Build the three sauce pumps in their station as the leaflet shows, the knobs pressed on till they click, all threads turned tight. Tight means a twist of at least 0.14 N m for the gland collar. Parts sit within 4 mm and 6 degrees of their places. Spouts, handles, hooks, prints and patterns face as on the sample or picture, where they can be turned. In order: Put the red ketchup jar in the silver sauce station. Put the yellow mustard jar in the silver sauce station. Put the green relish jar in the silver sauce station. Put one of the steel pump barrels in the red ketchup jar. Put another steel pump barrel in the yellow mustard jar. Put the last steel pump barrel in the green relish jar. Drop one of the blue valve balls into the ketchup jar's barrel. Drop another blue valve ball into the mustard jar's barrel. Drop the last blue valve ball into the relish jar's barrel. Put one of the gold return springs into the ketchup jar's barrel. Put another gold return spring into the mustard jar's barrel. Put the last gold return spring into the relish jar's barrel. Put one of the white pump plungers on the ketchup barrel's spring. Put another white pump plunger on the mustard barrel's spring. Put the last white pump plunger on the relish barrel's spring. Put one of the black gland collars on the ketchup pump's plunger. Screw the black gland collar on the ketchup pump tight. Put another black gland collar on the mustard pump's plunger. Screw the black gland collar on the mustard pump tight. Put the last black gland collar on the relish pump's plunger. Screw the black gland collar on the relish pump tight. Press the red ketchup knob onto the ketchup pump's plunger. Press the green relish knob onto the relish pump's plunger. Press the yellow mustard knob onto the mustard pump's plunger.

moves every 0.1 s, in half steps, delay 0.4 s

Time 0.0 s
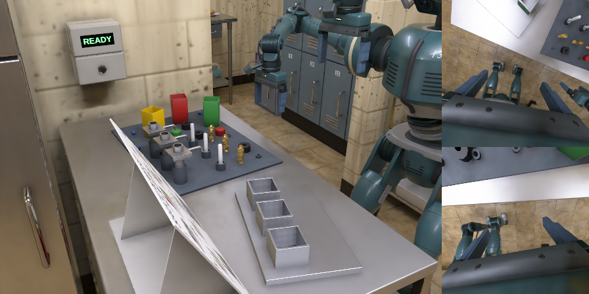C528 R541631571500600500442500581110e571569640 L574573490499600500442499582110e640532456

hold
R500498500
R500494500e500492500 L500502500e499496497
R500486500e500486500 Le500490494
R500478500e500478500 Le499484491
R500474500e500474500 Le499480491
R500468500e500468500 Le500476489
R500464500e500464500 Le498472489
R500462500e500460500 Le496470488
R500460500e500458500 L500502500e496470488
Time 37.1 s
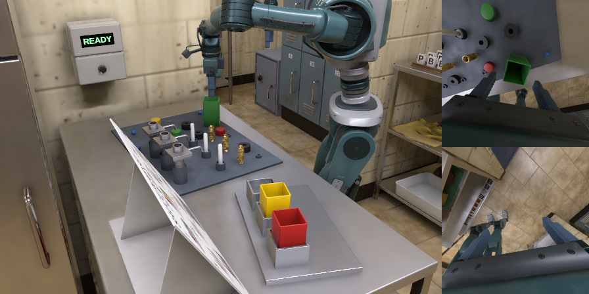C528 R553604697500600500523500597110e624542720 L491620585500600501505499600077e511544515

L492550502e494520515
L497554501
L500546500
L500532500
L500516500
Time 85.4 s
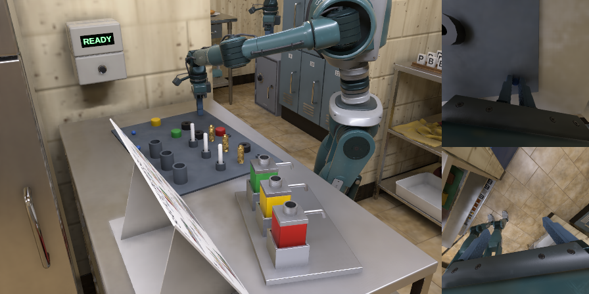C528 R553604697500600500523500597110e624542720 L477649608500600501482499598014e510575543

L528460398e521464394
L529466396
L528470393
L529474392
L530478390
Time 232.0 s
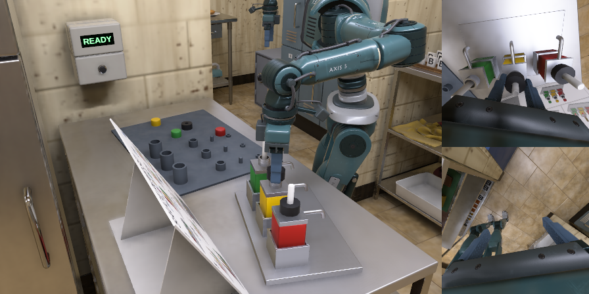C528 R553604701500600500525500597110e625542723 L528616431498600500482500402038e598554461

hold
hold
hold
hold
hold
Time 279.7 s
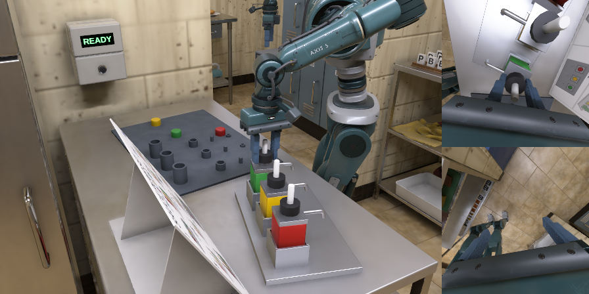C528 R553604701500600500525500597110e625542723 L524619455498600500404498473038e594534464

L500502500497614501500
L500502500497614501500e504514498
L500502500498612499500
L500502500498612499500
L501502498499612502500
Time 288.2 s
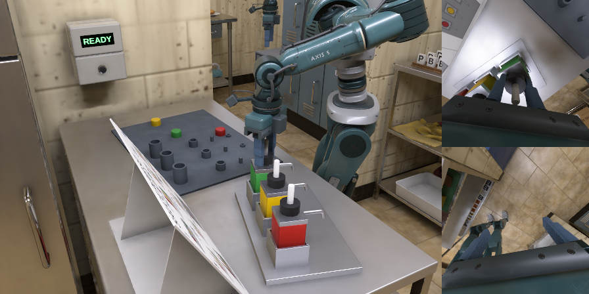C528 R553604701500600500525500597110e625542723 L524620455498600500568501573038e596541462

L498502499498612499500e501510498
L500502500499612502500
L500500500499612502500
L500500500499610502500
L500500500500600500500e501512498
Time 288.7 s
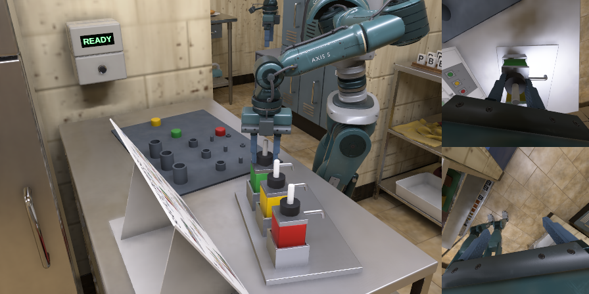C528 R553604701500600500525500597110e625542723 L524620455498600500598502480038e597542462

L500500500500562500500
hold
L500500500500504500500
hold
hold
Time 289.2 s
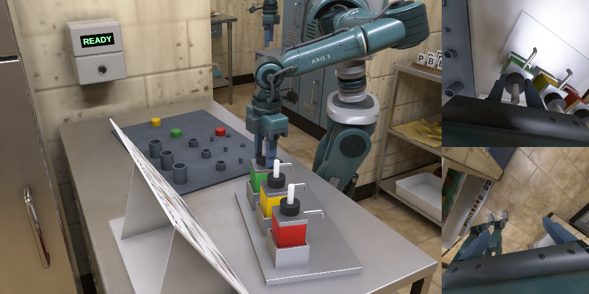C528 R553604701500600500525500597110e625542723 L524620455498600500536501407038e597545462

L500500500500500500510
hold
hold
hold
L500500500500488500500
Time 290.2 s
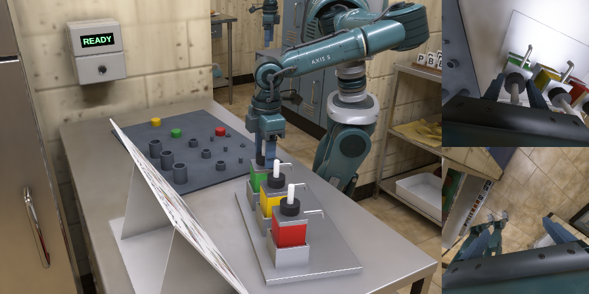C528 R553604701500600500525500597110e625542723 L524620455498600500534501406048e597545462

L500500500502386501500
L500500500503386499500
L500500500503386499500
L500500500502386501500e497496501
L500500500500396500500
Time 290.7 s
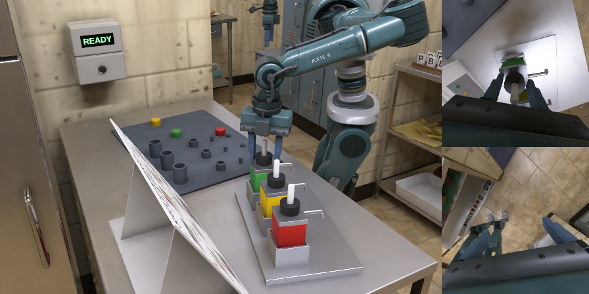C528 R553604701500600500525500597110e625542723 L524621455497600500598503478048e597543462

L500500500500438500500
L500500500500478500500
hold
L500500500500500500485
hold
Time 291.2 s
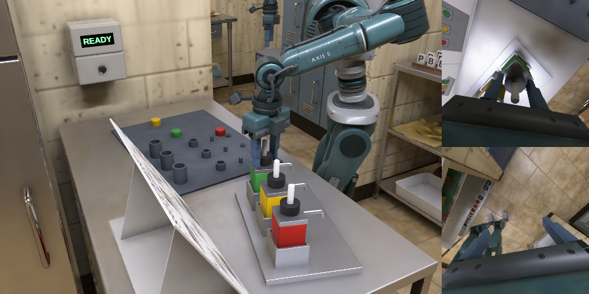C528 R553604701500600500525500597110e625542723 L525621455498600500573502569048e596541462

hold
hold
L500500500500508500500
L500500500500538500493
L500500500500568500504
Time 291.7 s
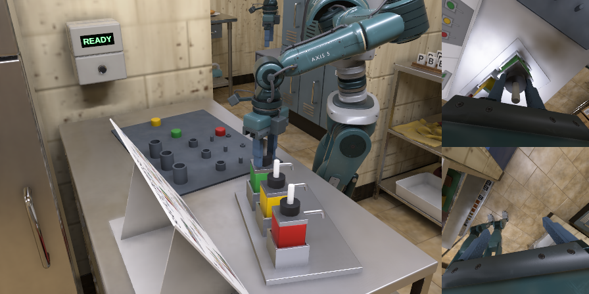C528 R553604701500600500525500597110e625542723 L524620455498600500570502572038e596541462

L500500500498582499500e501508498
L502500501498584499500
L502500501500584500500
L502500501500580500500
L502500501498562499500
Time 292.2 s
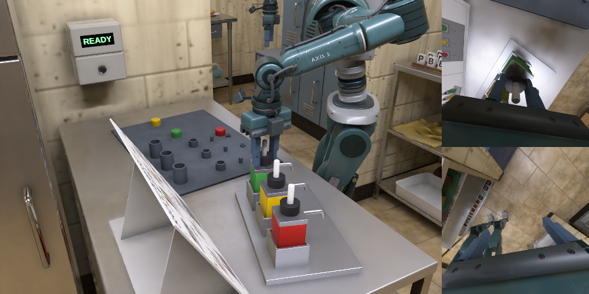C528 R553604701500600500525500597110e625542723 L524620455498600501590502545038e596541462

L502500501498542499500
L502500501500532500500
L502500501500530500500e503508499
L502500501500532500500
L502500501500532500500
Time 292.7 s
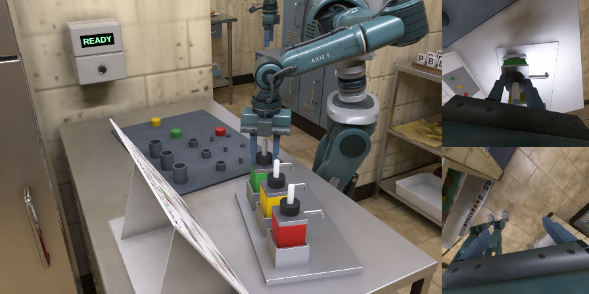C528 R553604701500600500525500597110e625542723 L524621455498600500598502480038e597543462

L502500501500530500500
L502502501498530499500
L500502500498532499500
L500502500500532500500
L503502499500532500500
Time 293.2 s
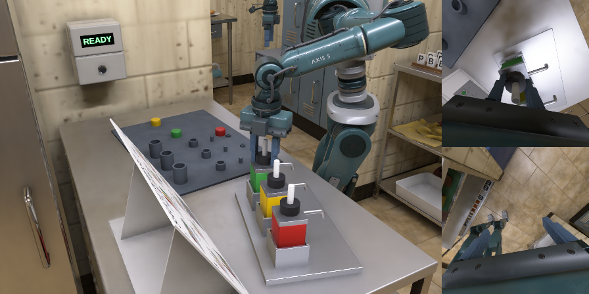C528 R553604701500600500525500597110e625542723 L524621455497600501588502452038e597544462

L503502499498532499500
L503502499498532499500
L503502499498530499500
L503502499500522500500
L500500500500490500500
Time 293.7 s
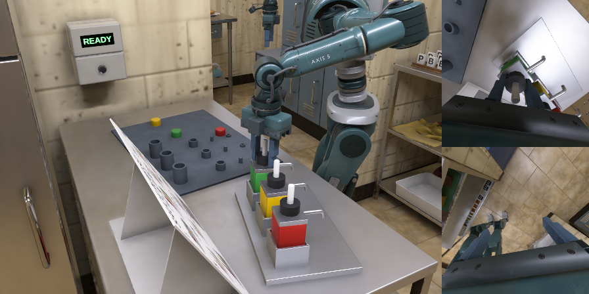C528 R553604701500600500525500597110e625542723 L524621455497600501571502429038e597544462

hold
hold
hold
hold
L500500500500494500500
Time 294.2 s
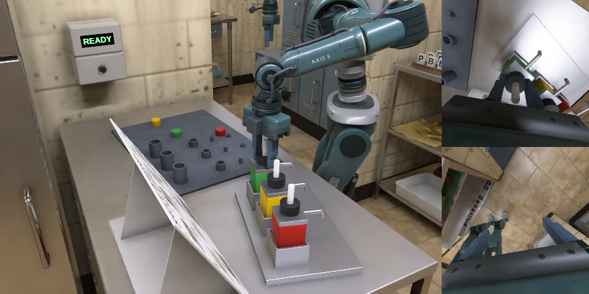C528 R553604701500600500525500597110e625542723 L524621455498600501563502422038e597544462

L500500500500488500500
hold
L500500500499496502510
hold
L500500500500498500500
L500500500
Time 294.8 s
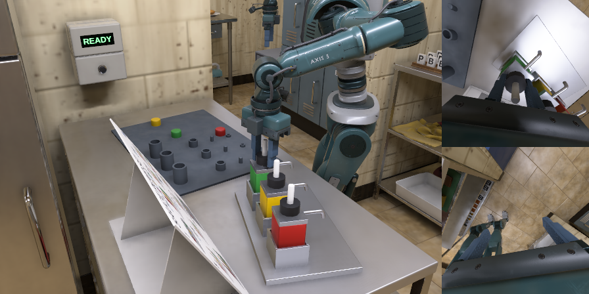C528 R553604701500600500525500597110e625542723 L524621455498600501567502426038e597544462

hold
hold
L500476500
L499448502
L499422502
L498412503500500500507
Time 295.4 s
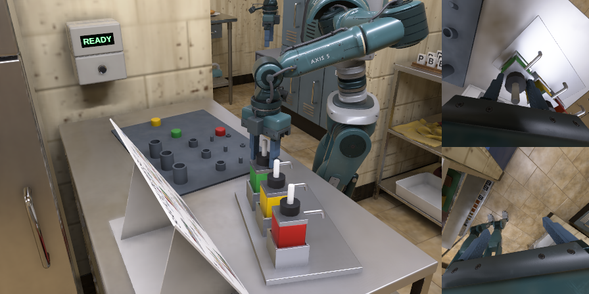C528 R553604701500600500525500597110e625542723 L524621455498600501568502427048e597543462

L495426518500494500500
L489452540500488500500
L482482568500482500500
L477508588500476500500e474510492
L474526598500470500500
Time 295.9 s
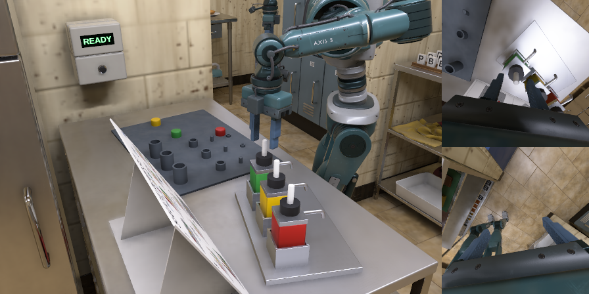C528 R553604701500600500525500597110e625542723 L524606456498600500568502427051e599541463

L472534602503466499500
L474540602503462499500
L474540602502460501500
L475540601500458500500
L475540601500456500500
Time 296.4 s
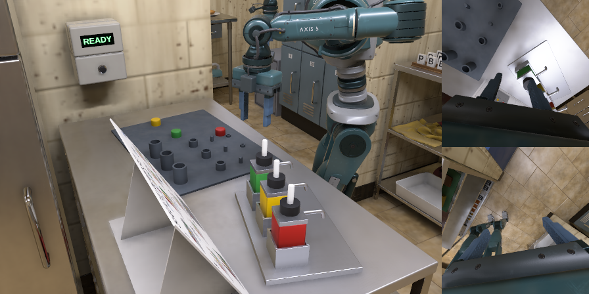C528 R553604701500600500525500597110e625542723 L519602474497600500580502440055e594542462

L475542601502454501500
L475542601503454499500
L475540601501456498500
L472540602500456500500
L473540600502456501500
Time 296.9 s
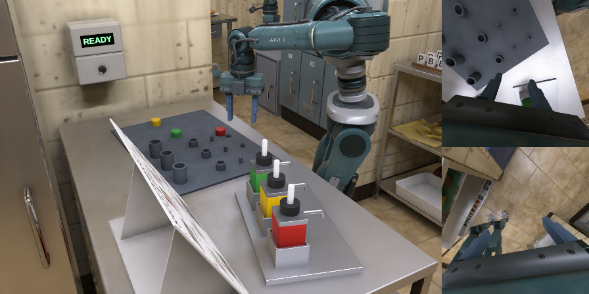C528 R553604701500600500525500597110e625542723 L512613501498600500596502473055e575548460

L475540601502458501500
L475540601500462500500
L474540602500464500500e418554568
L475540601500466500500
L476536595502470501500
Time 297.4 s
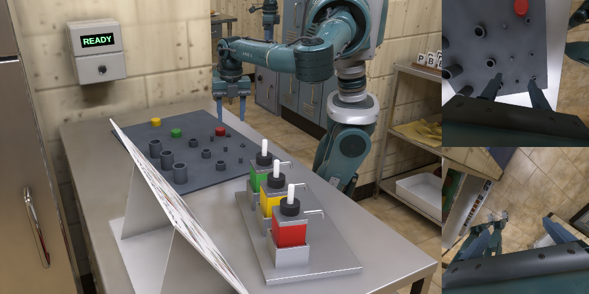C528 R553604701500600500525500597110e625542723 L505624528499600500599501514055e550565467

L482530577502478501500
L487522555500486500500
L492512530500492500500
hold
hold
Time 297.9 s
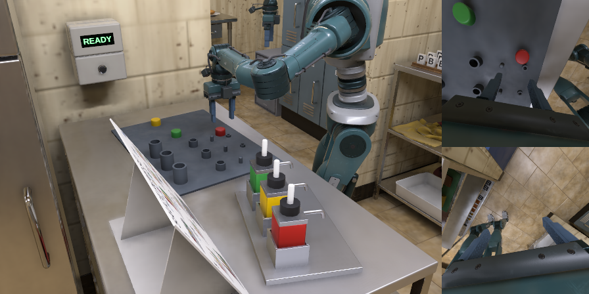C528 R553604701500600500525500597110e625542723 L499634555499600500590501544055e529580486

hold
hold
L502518501
L502536501
L503548499
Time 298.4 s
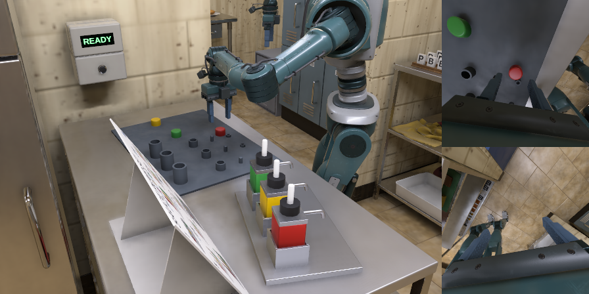C528 R553604701500600500525500597110e625542723 L497637563499600500586501551055e525584493

L500550500
L500542500
L500528500
L501514498
hold
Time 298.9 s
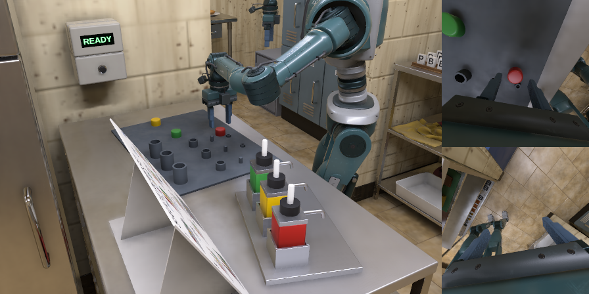C528 R553604701500600500525500597110e625542723 L497643563499600500586500551055e526586493

hold
L500500500500500500470
hold
hold
hold
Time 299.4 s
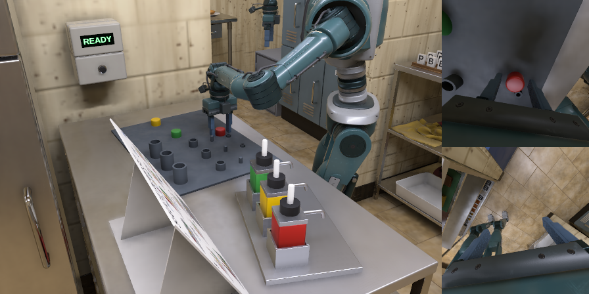C528 R553604701500600500525500597110e625542723 L497650563499600500586500551055e527589494

hold
hold
hold
hold
L502478492500498500500
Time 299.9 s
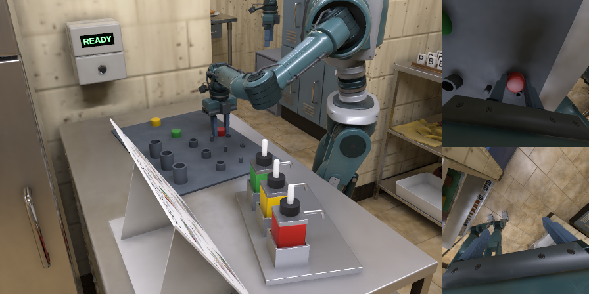C528 R553604701500600500525500597110e625542723 L497650563499600500586500551034e527589494

L505456480500494500500
L509440457500488500500
L516436431500486500500
L519440414500484500500
L521448406500482500500
L522452404498480499500
L521454402498478499500
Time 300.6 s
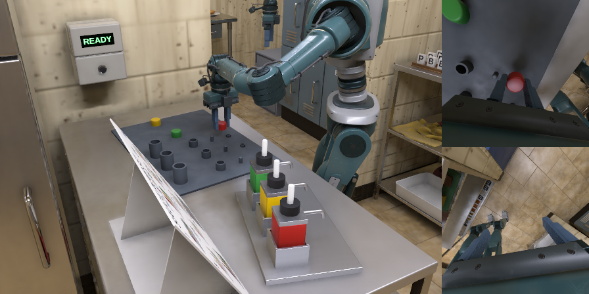C528 R553604701500600500525500597110e625542723 L498641556499600500583501556034e529585489

L521456402500478500500
L521458402500478500500
L523458403501476498500
L521456402501476498500
L521456402500476500500
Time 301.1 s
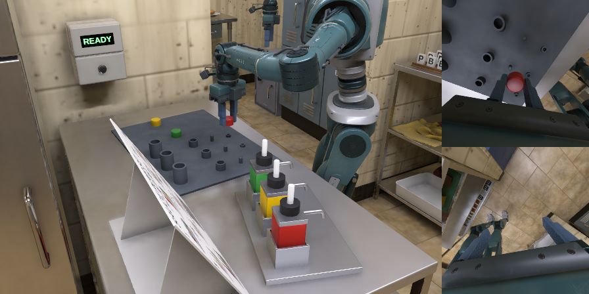C528 R553604701500600500525500597110e625542723 L504627531498600500572501570034e545570470

L521454402498474499500e582450489
L520454403498474499500
L520456403500474500500
L523458403500474500500
L524458401500474500500
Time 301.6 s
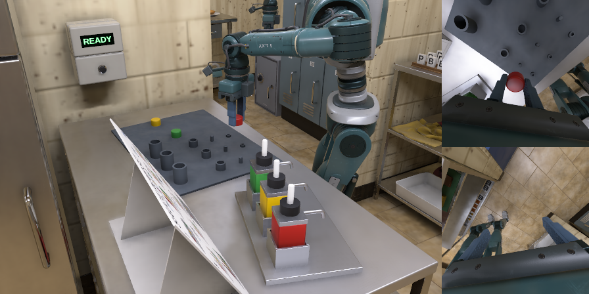C528 R553604701500600500525500597110e625542723 L510615504498600501555500584034e569551461

L522462400498476499500
L521466399498476499500e544488507
L522472397500474500500
L524480394500474500500
L524492394498476499500
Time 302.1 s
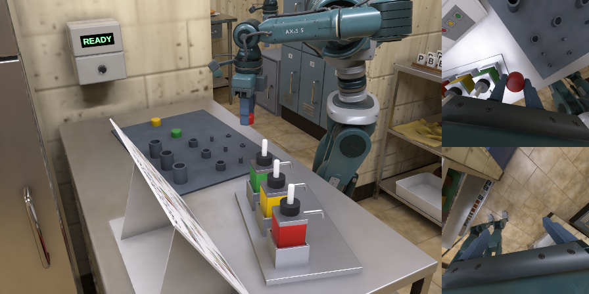C528 R553604701500600500525500597110e625542723 L516603478498600501533500594034e589541461

L524502394498478499500
L524508394500478500500
L524512394499478502500
L524512394497480501500
L524512394498482499500
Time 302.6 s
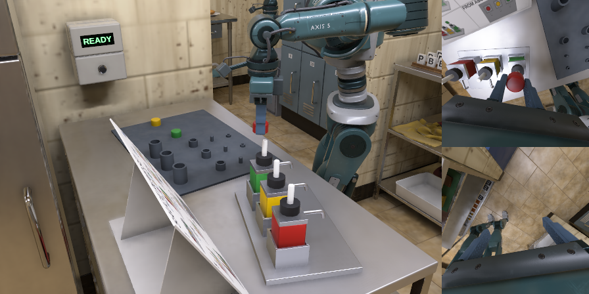C528 R553604701500600500525500597110e625542723 L522598450499600501511500599034e597538463

L523514396498484499500
L521512402498484499500
L516510419500488500500
L510508441499492502500
L505504471
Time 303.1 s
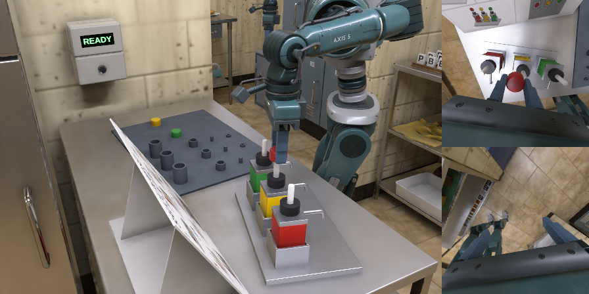C528 R553604701500600500525500597110e625542723 L529601422498600501492499600034e594540462

hold
hold
hold
hold
hold
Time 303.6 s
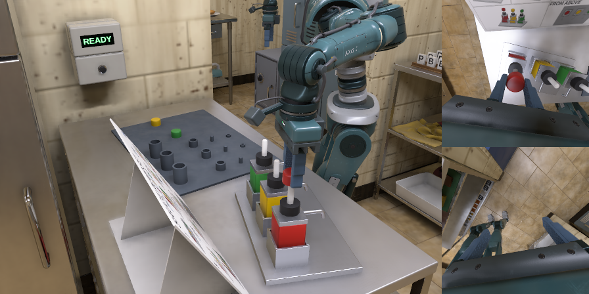C528 R553604701500600500525500597110e625542723 L533603406497600500484499599034e585545460

L498502499
L498506499
L498510499
L498512499
L500510500
L500510500
L500512500
